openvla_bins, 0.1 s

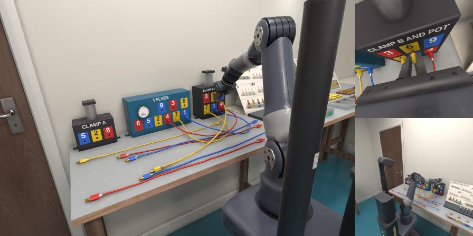R 223 -113 1117, -25 56 79, 88 -21 42, 15. Base. Camera 398, -7 -94 -33

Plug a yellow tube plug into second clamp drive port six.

126 127 131 128 128 128 0 128 128 128
